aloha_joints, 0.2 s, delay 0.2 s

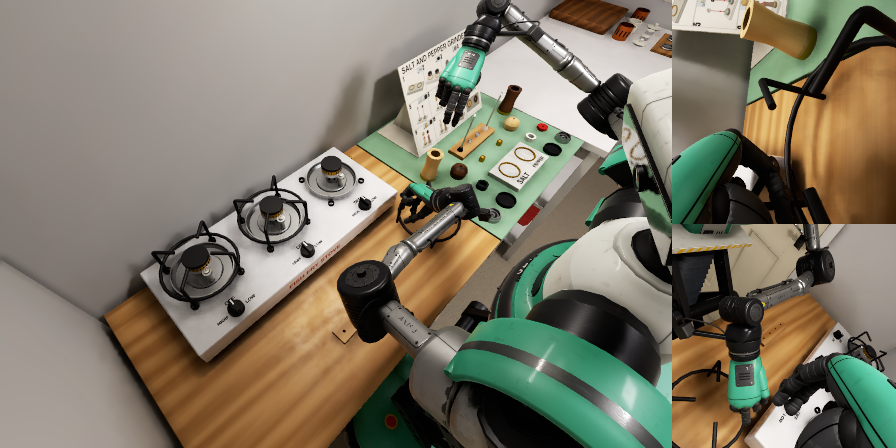R joints 71 65 -46 90 118 -106 -72, 422 -306 313, 0 0 -100, -26 97 0, 41, tips 15 19 125, 24 75 126, 7 75 126, -10 41 66, -21 39 59. L joints 60 -5 -94 87 12 -82 43, 404 -178 57, 34 34 -88, -71 71 0, 11, tips 14 -24 124, 19 -31 99, 6 -69 126, -10 -40 66, -21 -39 59. Torso joints 318. Base. Camera 152 379 790, 40 -43 -81, -71 -71 2
[1.054, -0.084, -1.634, 1.518, 0.207, -1.435, 0.747, 0.12, 0.014, -0.024, 0.124, 0.019, -0.031, 0.099, 0.006, -0.069, 0.126, -0.010, -0.040, 0.066, -0.021, -0.039, 0.059, 1.232, 1.127, -0.800, 1.566, 2.063, -1.849, -1.262, 0.43, 0.015, 0.019, 0.125, 0.024, 0.075, 0.126, 0.007, 0.075, 0.126, -0.010, 0.041, 0.066, -0.021, 0.039, 0.059, 0.318, 0.000, 0.000, 0.000]

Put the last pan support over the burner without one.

[1.058, -0.084, -1.629, 1.524, 0.211, -1.442, 0.744, 0.11, 0.015, -0.024, 0.124, 0.018, -0.028, 0.085, 0.006, -0.069, 0.126, -0.010, -0.041, 0.066, -0.021, -0.039, 0.059, 1.232, 1.127, -0.800, 1.567, 2.064, -1.848, -1.262, 0.43, 0.015, 0.019, 0.124, 0.024, 0.074, 0.126, 0.007, 0.075, 0.126, -0.010, 0.041, 0.066, -0.021, 0.039, 0.059, 0.318, 0.000, 0.000, 0.000]
